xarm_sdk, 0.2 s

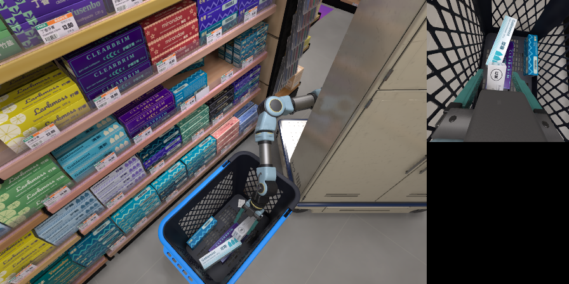R 670 423 217, 39 40 -83, 74 -68 2, 67. Camera 792 799 1402, 1 -59 -81, -100 0 -1
arm.set_servo_cartesian([669.7, 422.9, 217.1, 178.9, -33.9, 48.1])
arm.set_gripper_position(711)

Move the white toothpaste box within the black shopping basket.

arm.set_servo_cartesian([673.1, 427.2, 207.6, 178.9, -33.9, 48.2])
